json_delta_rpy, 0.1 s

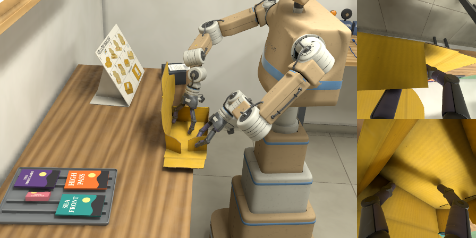R 431 -55 27, 26 17 -95, -56 83 0, 93, tips 0 -55 147, 0 54 147. L 385 107 46, 68 9 -73, -12 99 1, 0, tips 0 21 145, 0 7 143. Base. Camera 596 1700 1048, -7 -87 -49, -100 7 3

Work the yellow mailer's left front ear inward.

{"right": {"position": {"x": 2.3, "y": 0.1, "z": -0.2}, "rotation": {"roll": 0.0, "pitch": 0.1, "yaw": -0.2}, "grip": 0.82, "thumb": {"thumb_x": 0.0, "thumb_y": -1.0, "thumb_z": 0.0}}}
